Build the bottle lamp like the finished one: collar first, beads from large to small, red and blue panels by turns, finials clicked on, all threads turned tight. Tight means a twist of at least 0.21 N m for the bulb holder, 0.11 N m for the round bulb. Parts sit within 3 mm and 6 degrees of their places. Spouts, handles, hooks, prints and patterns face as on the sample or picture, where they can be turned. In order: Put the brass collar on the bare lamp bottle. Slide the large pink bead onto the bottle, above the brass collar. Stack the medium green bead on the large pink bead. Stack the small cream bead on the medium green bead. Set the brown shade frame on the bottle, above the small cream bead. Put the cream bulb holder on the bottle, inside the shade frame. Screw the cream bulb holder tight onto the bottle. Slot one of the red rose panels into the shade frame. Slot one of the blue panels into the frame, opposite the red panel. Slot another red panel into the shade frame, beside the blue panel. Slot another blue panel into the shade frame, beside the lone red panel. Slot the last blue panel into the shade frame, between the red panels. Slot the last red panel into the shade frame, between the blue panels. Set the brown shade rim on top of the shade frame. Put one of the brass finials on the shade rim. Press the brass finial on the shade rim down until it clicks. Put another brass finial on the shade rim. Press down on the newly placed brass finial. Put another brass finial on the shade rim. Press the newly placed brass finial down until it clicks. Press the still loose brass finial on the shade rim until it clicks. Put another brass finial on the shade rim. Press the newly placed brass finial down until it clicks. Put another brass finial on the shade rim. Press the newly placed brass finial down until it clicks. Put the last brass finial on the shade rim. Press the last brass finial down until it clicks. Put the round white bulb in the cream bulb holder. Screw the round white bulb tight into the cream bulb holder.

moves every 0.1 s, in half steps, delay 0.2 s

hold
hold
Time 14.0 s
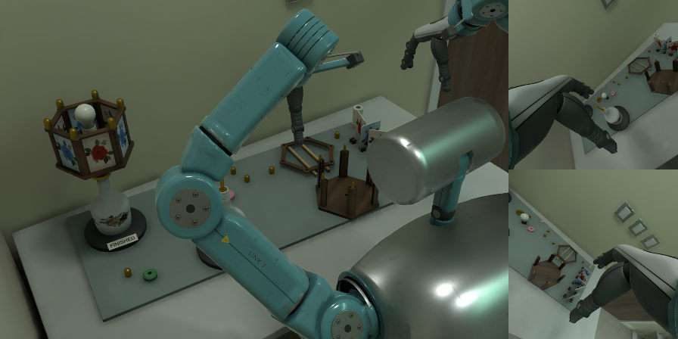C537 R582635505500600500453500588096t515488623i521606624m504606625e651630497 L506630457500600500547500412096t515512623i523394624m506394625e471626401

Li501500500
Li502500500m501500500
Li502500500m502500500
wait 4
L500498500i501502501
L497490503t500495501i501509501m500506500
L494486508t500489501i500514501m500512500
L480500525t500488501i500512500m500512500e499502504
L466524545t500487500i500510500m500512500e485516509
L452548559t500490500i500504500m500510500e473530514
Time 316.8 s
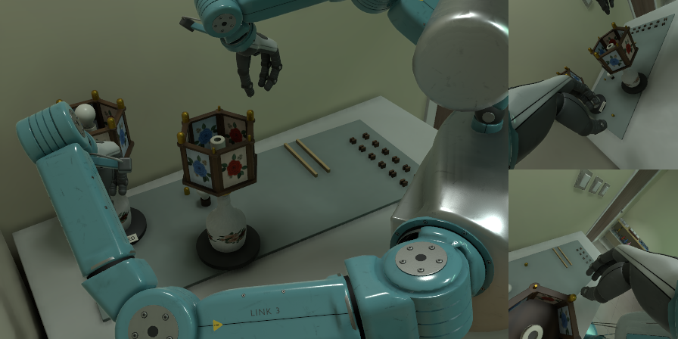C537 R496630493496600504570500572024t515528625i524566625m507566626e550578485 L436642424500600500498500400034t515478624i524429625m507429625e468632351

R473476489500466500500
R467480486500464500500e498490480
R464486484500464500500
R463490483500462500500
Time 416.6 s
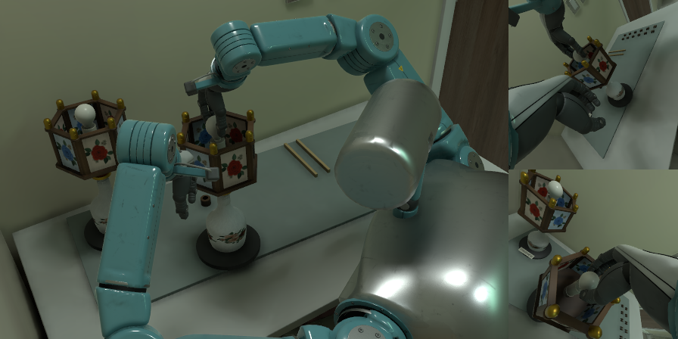C537 R475644480500600498487502599035t514522625i524572625m506571625e543613485 L464653430500600500498500400023t515473624i524434625m506434625e455652353

R498498499502534501500
R498500499502512501500
R500500500
Rt503513497
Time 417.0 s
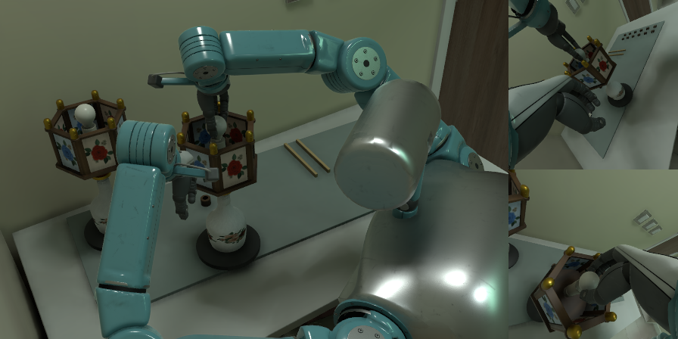C537 R475644480499600498518502598035t514522625i524572625m506572626e539614474 L464653431500600500498500400023t515473624i524434625m506434625e455652353

hold
Rt502507499i499496500m500497499
R498500499501498498500t499500500i500500501m500500501
R498500499501496498500t500499500i500501500m500501500
R500500500500494500500t500498500i500501499m500501499
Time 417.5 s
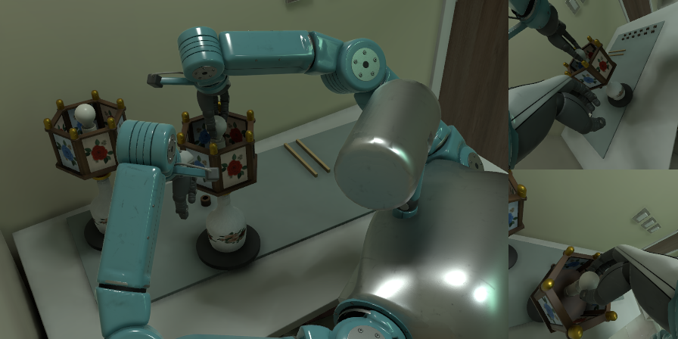C537 R475644480499600498518502598035t514521625i524572626m506572626e539614474 L464653431500600500498500400023t515473624i524434625m506434625e455652353

R500500500500482500500t500498500i500502499m500502499e511494524
R500500500500462500500t500497500i500503500m500503500e518496551
R500500500500438500500t500495500i500505500m500505500
R502500501499414502500t501497500i500503500
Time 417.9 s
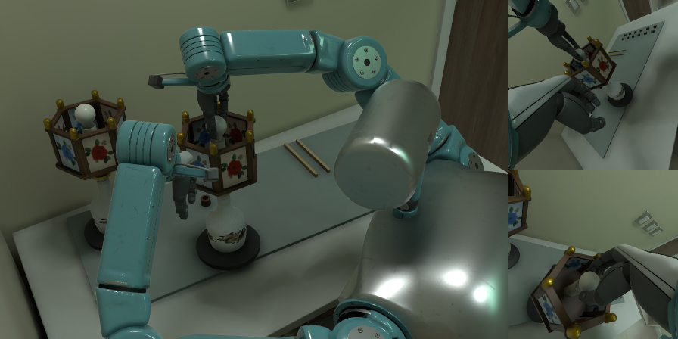C537 R475644480500600498503502600041t514519625i524575625m506575625e541613480 L464653430500600500498500400023t515473624i524434625m506434625e455652353

R502498501499400502500i500501500m500502500
R502498501500396500500
R500502500498394499500
R500502500498394499500
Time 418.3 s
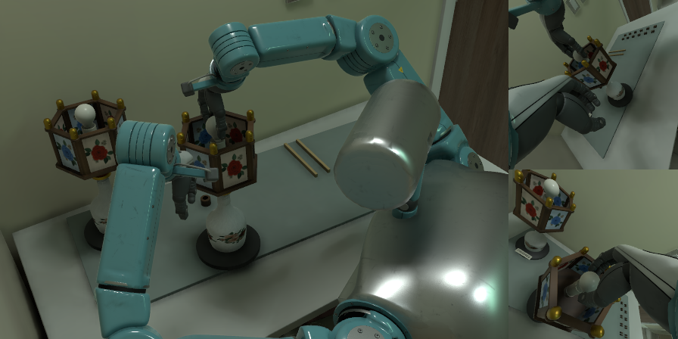C537 R475644480501600498439502579047t515516625i524578625m506578625e551613498 L464653430500600500498500400023t515473624i524434625m506434625e455652353

R500500503500396500500e523544576
R500500503500396500500
R500500500498394499500
R499502502498394499500
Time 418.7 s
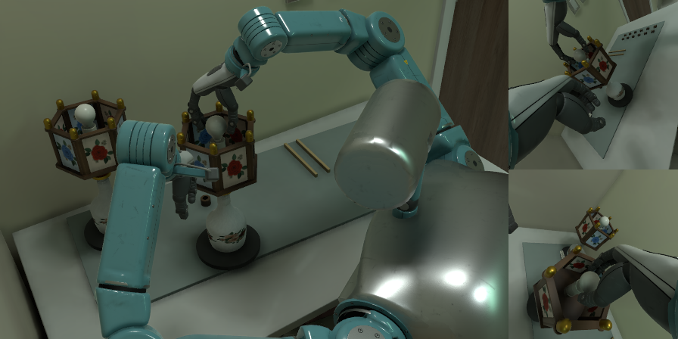C537 R476644480502600500401502515047t515516625i524578625m506578626e556622514 L464653430500600500498500400023t515473624i524434625m506434625e455652353

R497502503500396500500e470546514
R499500502500396500500
R500500500500394500500
R499502502500394500500e434516451
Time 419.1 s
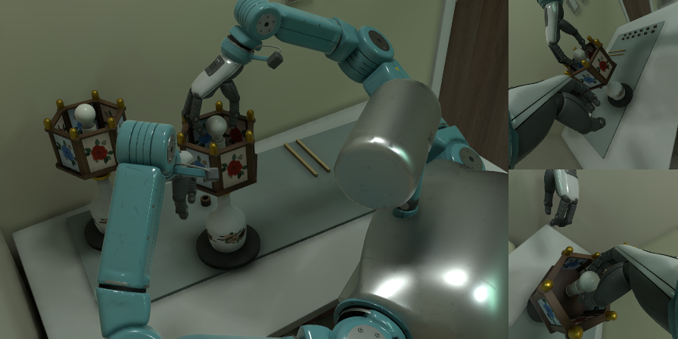C537 R475644480502600501413502451047t515516625i524578625m506578626e550632518 L464653431500600500498500400023t515473624i524434625m506434625e455652353

R498502499500404500500
R500500497502422501500
R501500498502448501500
hold
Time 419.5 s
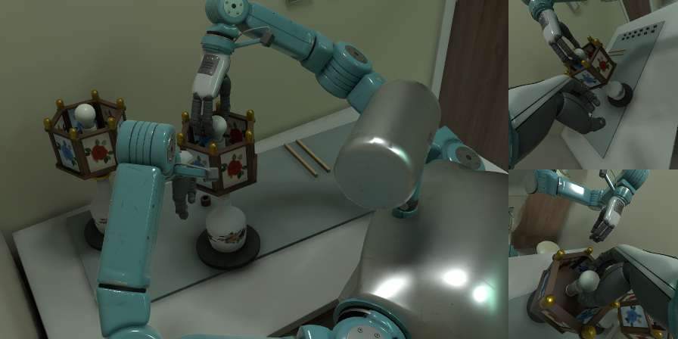C537 R475644480501600501472501404047t515516625i524578625m506578626e536634506 L464653430500600500498500400023t515473624i524434625m506434625e455652353

R500500503501494498500
hold
R498500499
hold
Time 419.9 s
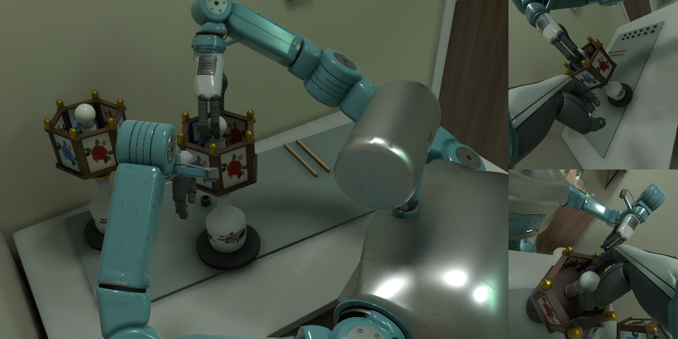C537 R475644480501600501483502401047t515516625i524578625m506578626e534634501 L464653431500600500498500400023t515473624i524434625m506434625e455652353

Rt500504500i500497500m501497500
R500500500502502501500t500506500i500495500m501495500
R499500502502504501500i500495500m500495500
Rt500505500i500495500m500495500
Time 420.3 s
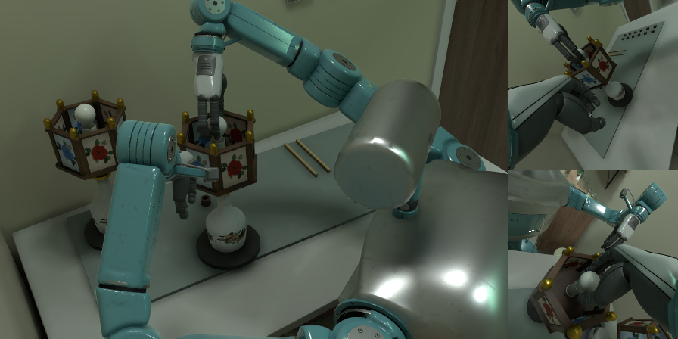C537 R475644480501600502483502402044t515518625i524576625m506577626e534633501 L464653430500600500498500400023t515473624i524434625m506434625e455652353

R500500500500502500500t500505500i499500500m500494500
R500500500500504500500t500502499i500498499m500498499
R500500500498510499500t500507498i499496499m500497498
R500500500500528500500t501511497i500494499m500495498
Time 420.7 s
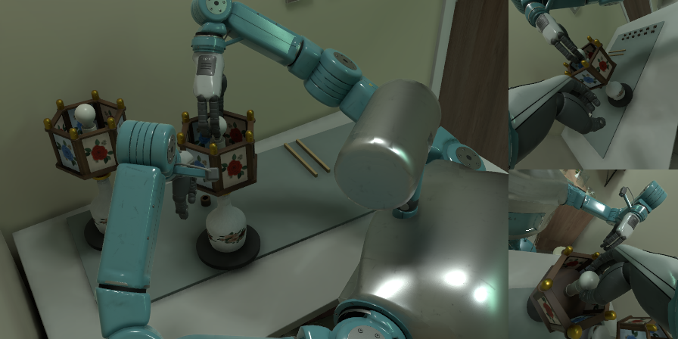C537 R475644480501600502480503402037t515521625i524574625m507573626e534634502 L464653430500600500498500400023t515473624i524434625m506434625e455652353

R502500501500550500500t501509499i499496500m500496499e544502557
R502500501499576502500t501509499i499495500
R500500500499594502500i499495499m499495498
R500500500500604500500t501511498i500494499e570474541
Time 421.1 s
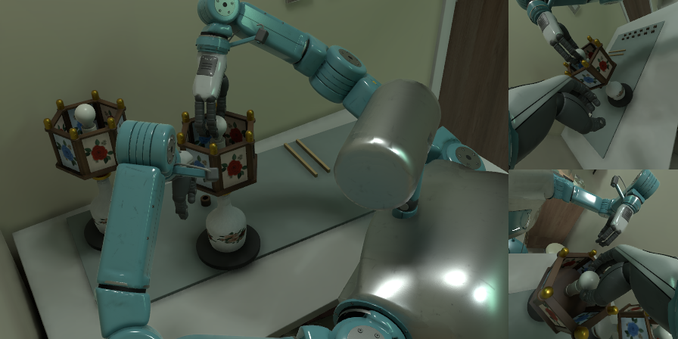C537 R475644480502600502448503415035t515522624i524573626m507573625e542634512 L464653430500600500498500400023t515473624i524434625m506434625e455652353

R500500500500606500500t501512497m500494498
R501500498499606502500t501513497i499494499
R501500498499604502500e538446482
R501500498499604502500
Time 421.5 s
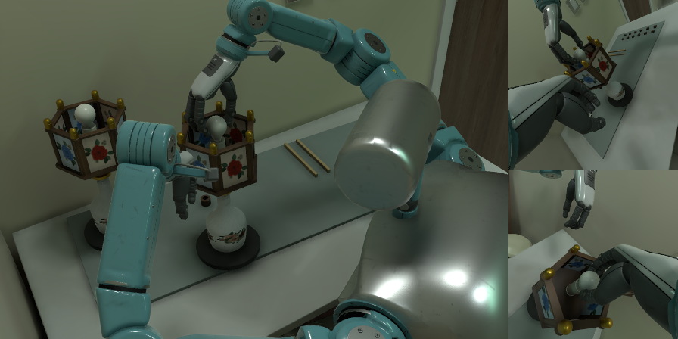C537 R475645480503600501404503473035t515522624i524572625m507572625e554627517 L464653430500600500498500400023t515473624i524434625m506434625e455652353

R498500499499606502500e498454452
R498500499499606502500
R498500499500606500500
R498500499500606500500
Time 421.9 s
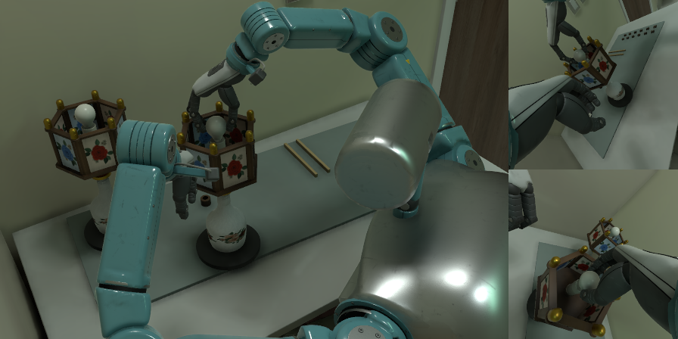C537 R475645480502600498408502538035t514522624i524572625m507572625e555617508 L464653430500600500498500400023t515473624i524434625m506434625e455652353

R498500499500606500500
R498500499502606501500
R498500499503602500500t503512498
R498500499501586498500e454508411
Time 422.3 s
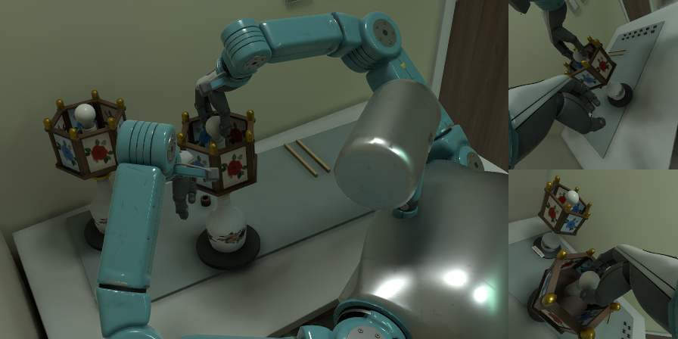C537 R475645480500600497469502595035t514522624i524572625m507572625e546613491 L464653430500600500498500400023t515473624i524434625m506434625e455652353

R500500500500566500500e473500413
R500498500500536500500
R498498499500512500500
hold
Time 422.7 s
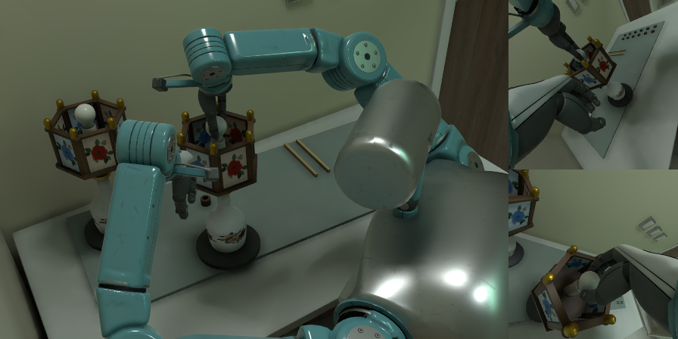C537 R475645480499600498516502599035t515522624i524572625m507572625e539614475 L464653430500600500498500400023t515473624i524434625m506434625e455652353

hold
hold
hold
Rt502509498i500495499m499496499
R500500500500498500500t501503500i500498500m500499500
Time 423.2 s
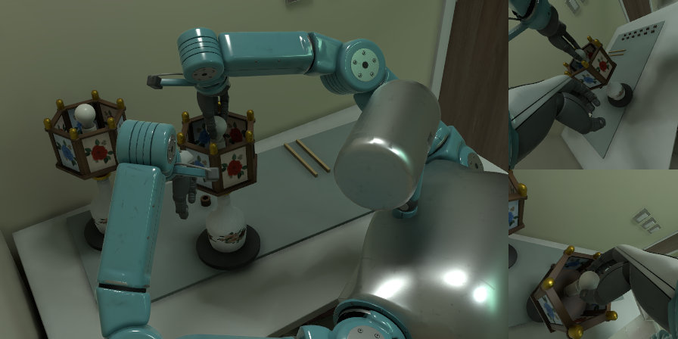C537 R475645480499600498517502598035t515522624i524572625m506572625e539614475 L464653431500600500498500400023t515473624i524434625m506434625e455652353

R500500500500496500500t500499500i500501500m500501500
R500500500500490500500t500499500i500501500
R498500499500472500500t500498500i500502500m500502500e513494534
R500500500500450500500t500498500i500502500m500502500e521496563
R500500503500424500500t500496500i500504500m500504500
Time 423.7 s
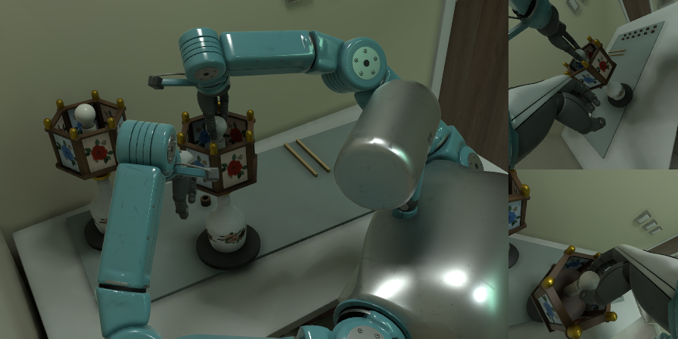C537 R475645480499600498512502599038t515520624i524574626m506574625e541613478 L464653430500600500498500400023t515473624i524434625m506434625e455652353

R500500503500406500500
R502500501499398502500t500497500i500502500m500501500
R501500498497396500500
R500500500498394499500e540528584
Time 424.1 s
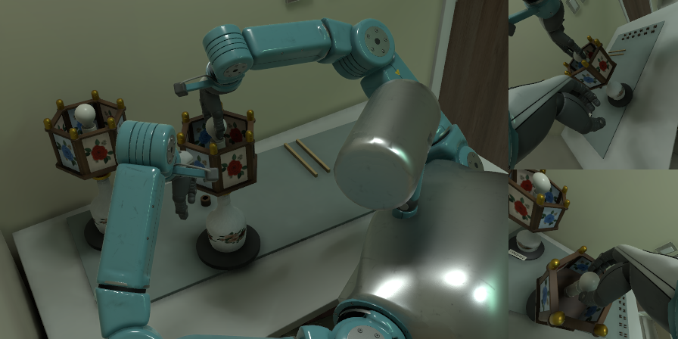C537 R475645480501600498455502589046t515517624i524578626m506578625e550613496 L464653430500600500498500400023t515473624i524434625m506434625e455652353

R499500502500394500500
R502500501500396500500
R500500503500396500500e503552557
R499500502498394499500
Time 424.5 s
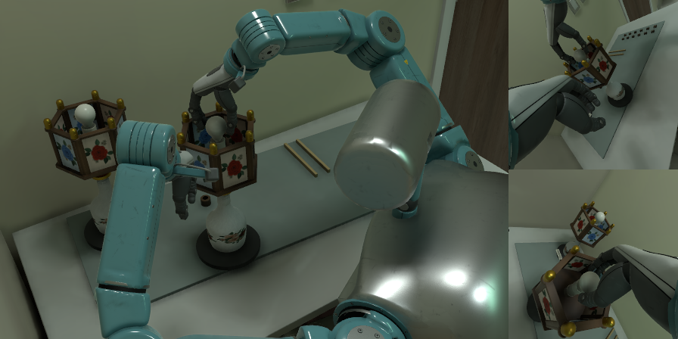C537 R475645480502600499403502524047t515516624i524578626m506577625e556621512 L464653430500600500498500400023t515473624i524434625m506434625e455652353

R499500502498394499500m500501500
R499502502500394500500
R499502502500394500500e449534484
R500502500500394500500
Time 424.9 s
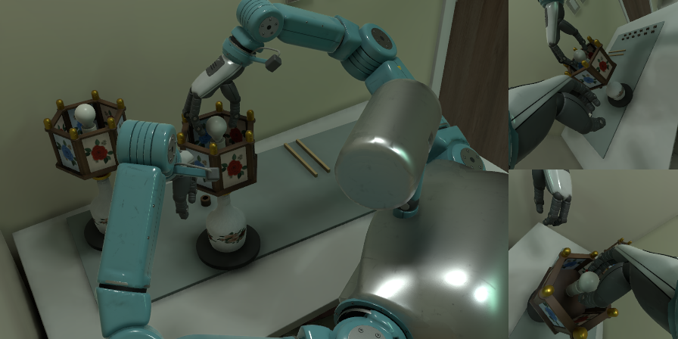C537 R475644480502600500413502450047t515516624i524578626m506578625e550632518 L464653431500600500498500400023t515473624i524434625m506434625e455652353

R498500499500398500500e438504440
R498500499502414501500
R500498500502434501500
R500502500500464500500
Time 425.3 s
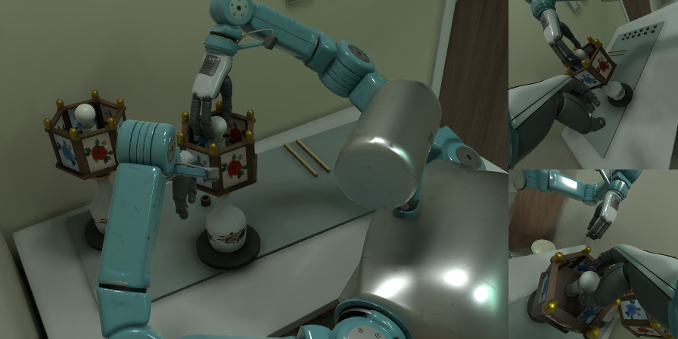C537 R475644480501600501467502406047t515516624i524578626m506578625e538634508 L464653431500600500498500400023t515473624i524434625m506434625e455652353

R500502500500488500500
hold
hold
hold
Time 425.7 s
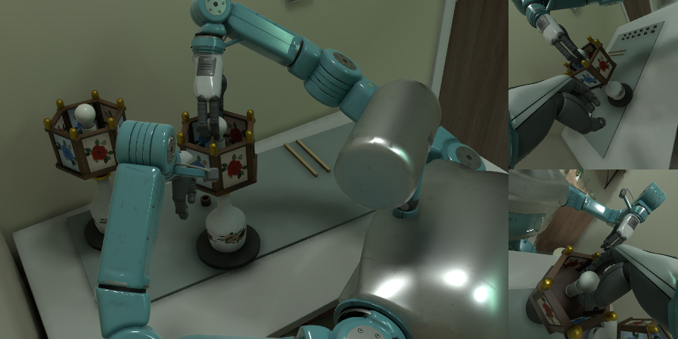C537 R475645480501600501482501402047t515516624i524578626m506578625e534634502 L464653431500600500498500400023t515473624i524434625m506434625e455652353

Rt501505500i500494500m500495500
R500500500500502500500
Rt500505500i500494500m500495500
R500500500500506500500t500504500i500494500m500495500
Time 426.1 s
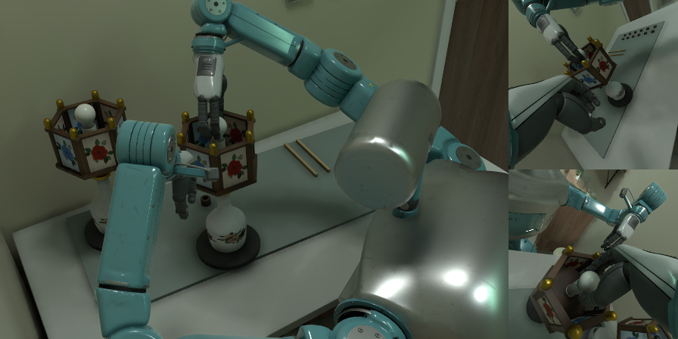C537 R475645480501600501482502402040t515519624i524574626m506575625e534634503 L464653430500600500498500400023t515473624i524434625m506434625e455652353

R499500502500526500500t500499500i500499500m500495500
R500500503500550500500t500503499i499497499m500499499
R500502503501578498500t501511498i499494498m500497498
R502502501500598500500t501518496i499491498m500493497e572484564
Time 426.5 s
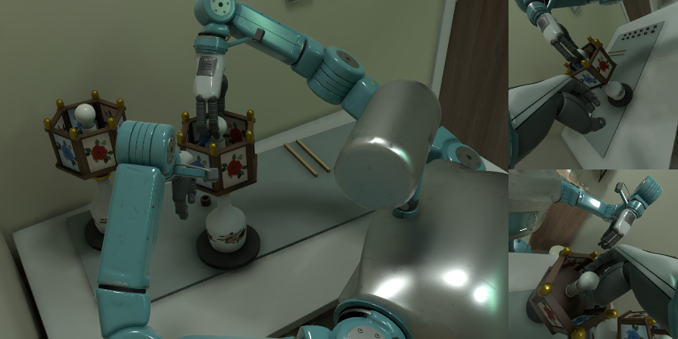C537 R475645480502600502458502409037t515520624i524572626m506572625e538634508 L464653430500600500498500400023t515473624i524434625m506434625e455652353

R502500501500606503500t502518496i499490498m500492498
R502500501499606502500m500492498
R500500500499608502500i498489498m499491498
R500502500499608502500e538444482
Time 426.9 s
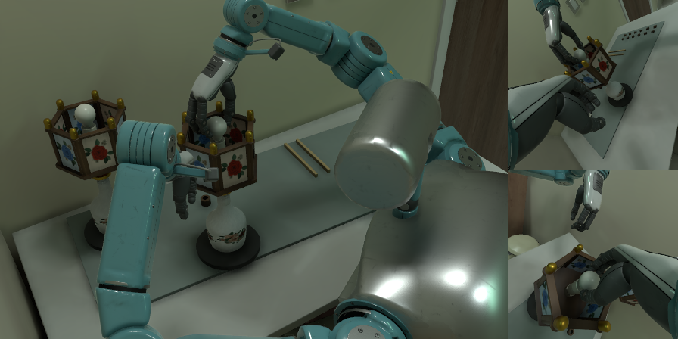C537 R475645480503600501411503454034t515522624i524571625m507572625e552630518 L464653430500600500498500400023t515473624i524434625m506434625e455652353

R501502498500608500500t502517496
R501502498500608500500
R500502500500608500500e480464442
R500502500502604501500
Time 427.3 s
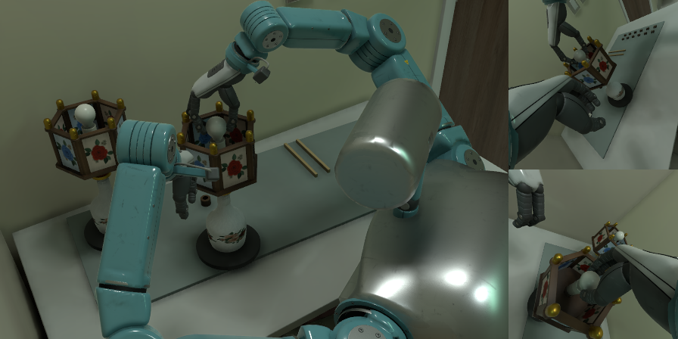C537 R475645480502600499404503529034t513522624i524571625m506571625e557618511 L464653430500600500498500400023t515473624i524434625m506434625e455652353

R500502500502588501500
R500502500502572501500t508517497
R498500499500560500500t512516497
R497500497500552500500e478490451
